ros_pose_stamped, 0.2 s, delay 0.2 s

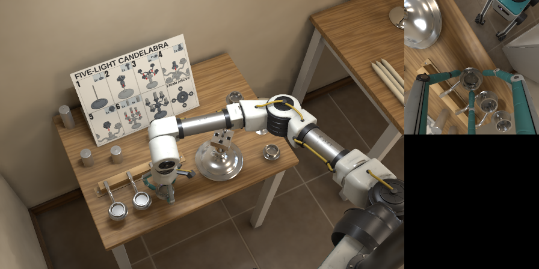R 584 27 82, 6 -2 -100, -9 100 -3, 63, tips 0 -38 200, 33 19 199, -33 19 199. Base. Camera 100 443 1552, 32 -39 -86, -73 -69 4
pose: {position: {x: 0.5843, y: 0.0271, z: 0.0815}, orientation: {x: -0.045, y: 0.999, z: -0.013, w: 0.027}}
gripper: {position: 0.0631}
thumb: {thumb_x: 0.0000, thumb_y: -0.0379, thumb_z: 0.1996}
index: {index_x: 0.0328, index_y: 0.0190, index_z: 0.1994}
middle: {middle_x: -0.0328, middle_y: 0.0192, middle_z: 0.1991}
base: {forward: 0.0000, left: 0.0000, turn_left: 0.000}

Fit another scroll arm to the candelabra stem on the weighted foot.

pose: {position: {x: 0.5847, y: 0.0271, z: 0.0817}, orientation: {x: -0.045, y: 0.999, z: -0.013, w: 0.026}}
gripper: {position: 0.0510}
thumb: {thumb_x: 0.0000, thumb_y: -0.0294, thumb_z: 0.1996}
index: {index_x: 0.0253, index_y: 0.0145, index_z: 0.1994}
middle: {middle_x: -0.0263, middle_y: 0.0147, middle_z: 0.1991}
base: {forward: 0.0000, left: -0.0001, turn_left: 0.000}
